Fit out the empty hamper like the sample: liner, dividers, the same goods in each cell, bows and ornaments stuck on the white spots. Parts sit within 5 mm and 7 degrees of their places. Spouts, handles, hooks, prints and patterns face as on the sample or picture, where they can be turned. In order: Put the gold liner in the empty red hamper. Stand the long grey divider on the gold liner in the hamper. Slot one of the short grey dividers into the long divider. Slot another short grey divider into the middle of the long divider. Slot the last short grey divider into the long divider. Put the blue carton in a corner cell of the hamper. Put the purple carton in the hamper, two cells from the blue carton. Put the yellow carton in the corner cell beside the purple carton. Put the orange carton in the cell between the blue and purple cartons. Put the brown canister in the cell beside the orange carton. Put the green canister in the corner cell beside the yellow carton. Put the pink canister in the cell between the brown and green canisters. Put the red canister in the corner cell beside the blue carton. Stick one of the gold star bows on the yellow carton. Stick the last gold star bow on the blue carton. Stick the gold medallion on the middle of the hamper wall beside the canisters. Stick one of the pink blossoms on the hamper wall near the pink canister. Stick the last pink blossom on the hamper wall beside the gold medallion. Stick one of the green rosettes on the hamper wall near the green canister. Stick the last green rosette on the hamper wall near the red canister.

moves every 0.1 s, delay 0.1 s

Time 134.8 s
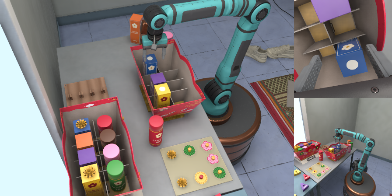C551 R504748519500600499401500486077

R483500576501514500500
R484500576501514500500
R484500576501513501500
R484500576501513501500
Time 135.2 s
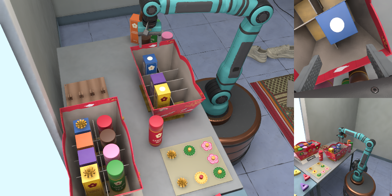C551 R499749542500600499400500501077

R483500576501513501500
R483500576501514500500
R483500576502514500500
R484501576502514500500
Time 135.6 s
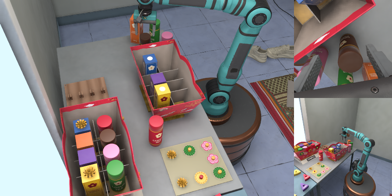C551 R494749566500600499401500516077

R484501576501513500500
R484502576501513500500
R483502576501511500500
R483504576501508500500
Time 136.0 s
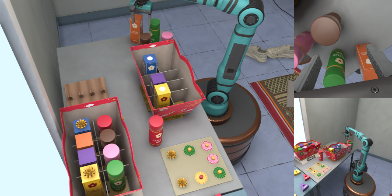C551 R488749589500600499404500529077

R484507573
R486511568
R489515551
R494516533
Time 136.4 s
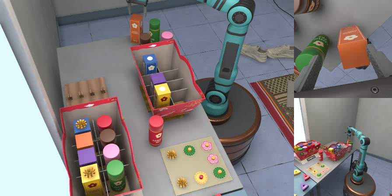C551 R483752610500600499405500533077

R497513516
hold
hold
hold
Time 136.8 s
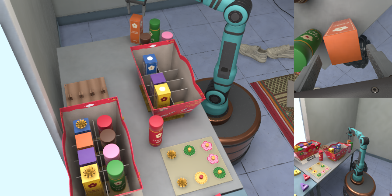C551 R482756615500600500405500533077

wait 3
R502499499
hold
hold
R502504499
R501512499
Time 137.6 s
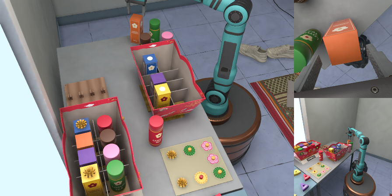C551 R483756614500600500405500533077

R501525499
R501534500500500500495
R501534500
R502527500500500500495
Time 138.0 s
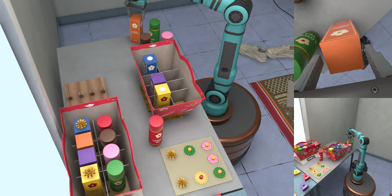C551 R482765614500600500405500533072

R502516499
R502507500500500501495
hold
R502499500500500500495
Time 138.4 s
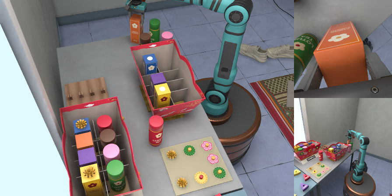C551 R482769614500600500405500533062

hold
hold
hold
R501491500500500500495
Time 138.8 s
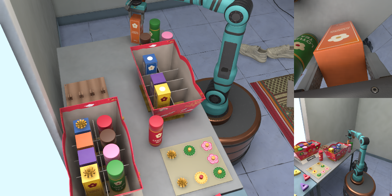C551 R483769614500600500405500533061

R501480500
R501462500
R501446499
R502433498500498501500
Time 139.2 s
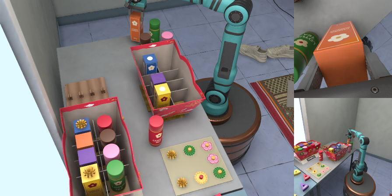C551 R482761614500600500405500533061

R502427496500496501500
R503427487500493500500
R503430477500491500500
R504438462500490500500
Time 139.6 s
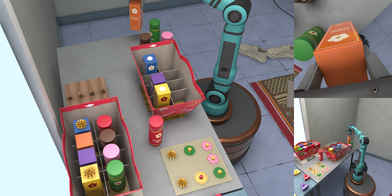C551 R483739611500600500404500527061

R506446451500489500500
R509456441500488500504
R510464435499488500500
R512472431499488500500
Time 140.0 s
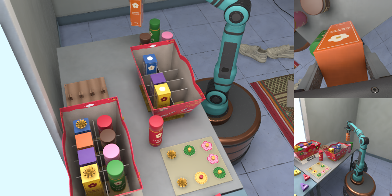C551 R484723595500600501401500515060

R513478429499488500500
R516483428499488500500
R517487427499488500500
R518490426499488500500
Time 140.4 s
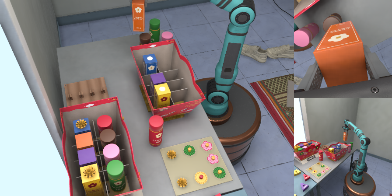C551 R488717573500600500400500502060

R519492426499488500500
R520495426499488500500
R520497426499489500500
R522499427499489500500
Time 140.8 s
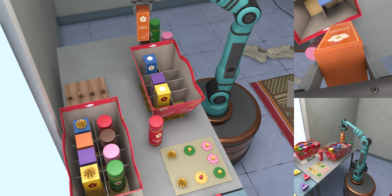C551 R493716550500600500401500489060

R522500427499489500500
R523502427499489500500
R523504428499490500500
R523508430499493500500
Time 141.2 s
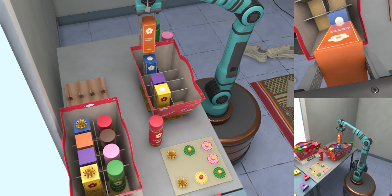C551 R500716527500600500403500478060

R521512436499495500500
R516515451
R511516469
R506512485
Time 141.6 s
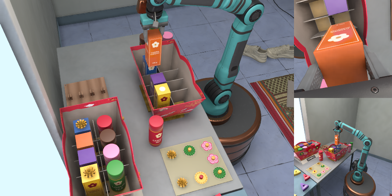C551 R505720510500600500404500473060

hold
hold
R501500500
hold
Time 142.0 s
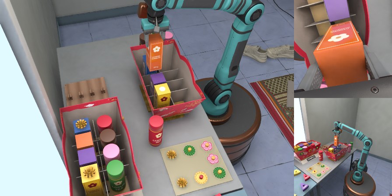C551 R505722508500600500404500473060

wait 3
R501499501
hold
hold
R501506501
R501514501
R501529501
R501542501
